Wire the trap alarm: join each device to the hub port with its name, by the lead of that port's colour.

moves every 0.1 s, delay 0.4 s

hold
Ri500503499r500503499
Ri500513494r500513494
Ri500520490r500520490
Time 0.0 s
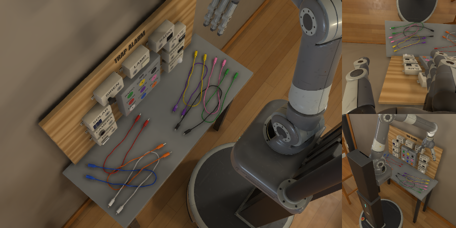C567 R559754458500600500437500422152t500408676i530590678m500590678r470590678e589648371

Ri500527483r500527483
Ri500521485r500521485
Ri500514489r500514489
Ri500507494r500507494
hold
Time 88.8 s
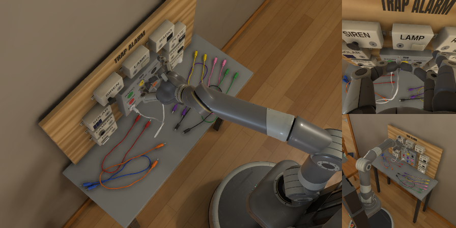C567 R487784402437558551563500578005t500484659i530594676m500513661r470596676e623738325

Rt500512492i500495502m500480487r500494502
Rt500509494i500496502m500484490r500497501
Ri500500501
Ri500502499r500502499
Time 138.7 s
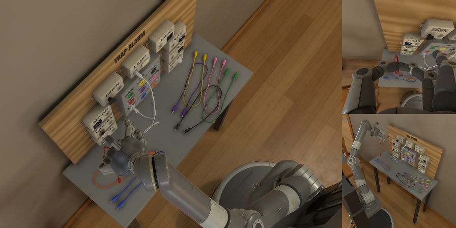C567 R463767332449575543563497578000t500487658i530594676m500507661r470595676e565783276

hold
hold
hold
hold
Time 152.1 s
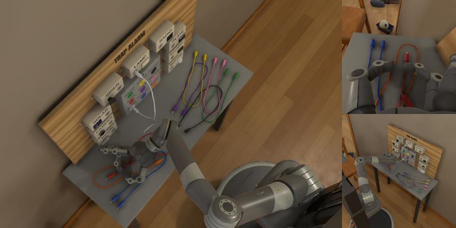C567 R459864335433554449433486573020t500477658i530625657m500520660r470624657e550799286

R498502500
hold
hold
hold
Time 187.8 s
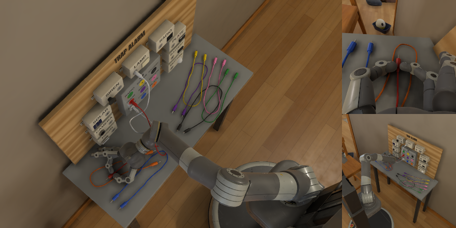C567 R450867335431554452436485575005t500483659i530607670m500512661r470618663e555780306

R519475490499522497500t500516490i500495502m500476484r500492505
R516482496499528497500t500517489i500495502m500473481r500492505
R512488503499531497500t500519487i500497501m500470478
R510491508499533498500m500470477r500498501e534494457
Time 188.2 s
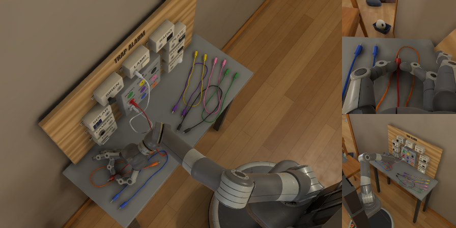C567 R453863333430554454438486577005t500483659i530599674m500512661r470610669e560775302

R509493512499535498500e530501458
R507495516500534498500
R505495520501532499500r500499500
R503497522501527500500
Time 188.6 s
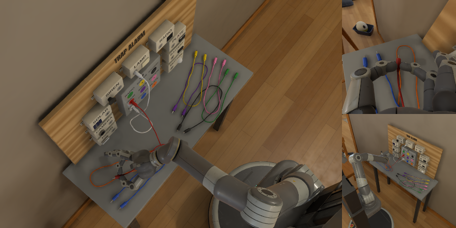C567 R460854332420557482472490595005t500484659i530594676m500512661r470601674e577764286

R502498522501523500500
R501500524501521500500r500497501
R499498532501519501500
R496497540501517501500r500496501e485493534
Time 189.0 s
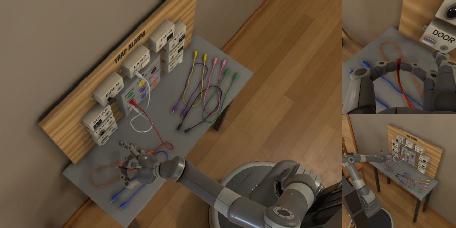C567 R463852340422559521520491598005t500484659i530594676m500512661r470600674e587765273

R494498543501514501500m500470478r500497501e481501527
R491500540501509500500t500516489i500499501m500475482r500497501e481505521
R491499533501504500500t500514491i500498501m500478486r500497501e484506517
R492499523t500511494i500497501m500483490e489504513
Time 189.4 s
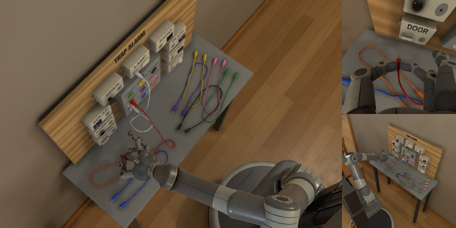C567 R463852352433558546550490586005t500484659i530594676m500512661r470597675e586759284

R495499513i500499500r500499501e493503507
Ri500501499r500501500e497501502
Ri500502499
R500499500r500501499
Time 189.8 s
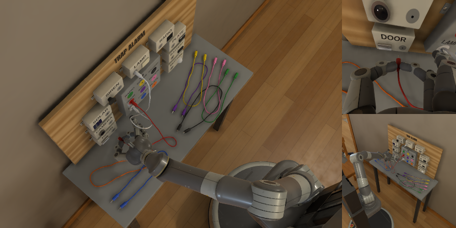C567 R460851369440557556562489578005t500484659i530593677m500512661r470593677e578760294

hold
hold
Ri500504499r500504499
Ri500515492r500514493
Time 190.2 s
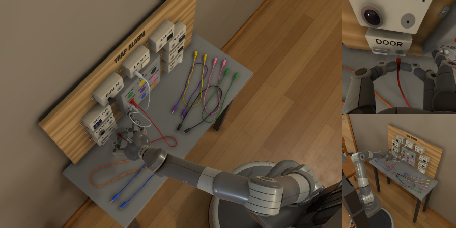C567 R458851372440557556562490578005t500484659i530593677m500512662r470593677e576761296

Ri500517490r500517490
Ri500517490r500517490
Ri500516489r500516489
Ri500513491r500512491
Ri500511491r500511491
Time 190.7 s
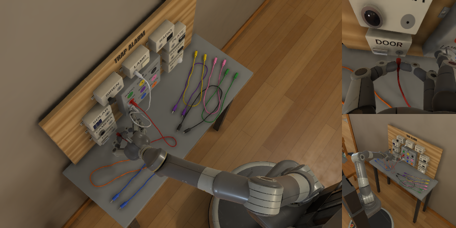C567 R458851372440557556562490578005t500484659i530602673m500512662r470602673e576761296

hold
hold
hold
hold
